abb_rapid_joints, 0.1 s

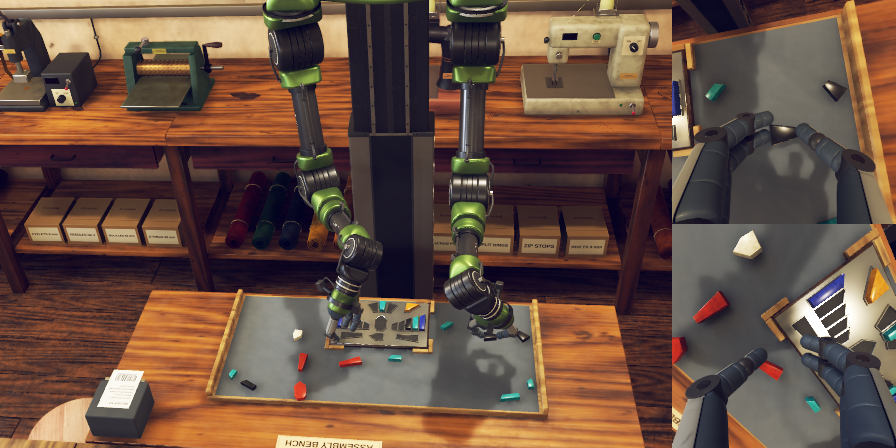R joints -24 9 91 -35 -84 -128, 521 -98 942, -11 -9 -99, -84 54 4, 36, tips 0 -27 145, 12 26 146, -12 26 147. L joints -3 20 74 -39 -104 -118, 512 264 939, -42 1 -91, 25 96 -11, 25, tips 0 22 145, 12 -20 146, -12 -21 147. Torso joints 764. Base. Camera 1913 123 2356, -78 -12 -61, -10 99 -7
T_ROB_R: MoveAbsJ [-24.0,9.1,91.4,-34.6,-83.9,-127.7], vmax, fine, tool0;
T_ROB_R: g_MoveTo 36.3;
T_ROB_R: Set_thumb [0.0,-27.1,144.8];
T_ROB_R: Set_index [11.5,26.1,146.4];
T_ROB_R: Set_middle [-11.5,26.4,147.1];
T_ROB_L: MoveAbsJ [-3.1,19.5,74.4,-39.4,-104.1,-117.8], vmax, fine, tool0;
T_ROB_L: g_MoveTo 25.5;
T_ROB_L: Set_thumb [0.0,22.0,145.3];
T_ROB_L: Set_index [11.5,-19.8,145.7];
T_ROB_L: Set_middle [-11.5,-21.4,146.6];
Set_torso [764.0];
Set_base [0.0,0.0,0.0];

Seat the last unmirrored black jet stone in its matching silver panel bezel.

T_ROB_R: MoveAbsJ [-16.3,19.2,77.5,-38.0,-86.4,-111.3], vmax, fine, tool0;
T_ROB_R: g_MoveTo 36.5;
T_ROB_R: Set_thumb [0.0,-27.1,144.9];
T_ROB_R: Set_index [11.5,25.8,146.4];
T_ROB_R: Set_middle [-11.5,26.1,146.9];
T_ROB_L: MoveAbsJ [-16.5,9.3,89.0,-40.5,-97.0,-133.8], vmax, fine, tool0;
T_ROB_L: g_MoveTo 10.8;
T_ROB_L: Set_thumb [0.0,19.2,144.3];
T_ROB_L: Set_index [11.5,-20.3,145.8];
T_ROB_L: Set_middle [-11.5,-17.6,145.6];
Set_base [0.0,-0.1,0.0];
